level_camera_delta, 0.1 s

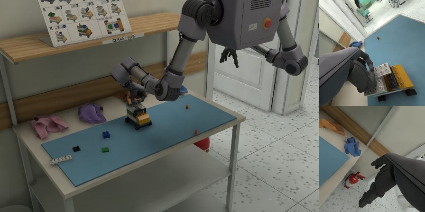R 400 697 1957, 0 100 0, -60 0 80, 96, tips 15 -12 123, 26 105 124, 5 106 125, -16 106 122, -40 102 103. L -123 815 1677, 0 100 0, -68 0 -73, 0, tips 16 -36 107, 21 -53 108, 5 -43 74, -11 -40 65, -27 -38 59. Base. Camera 935, -1 44 90, 100 1 0

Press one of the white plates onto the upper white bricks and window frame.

R500500500 L500506500t500499501i500497501m500500500r500501500l500500499 B500500500
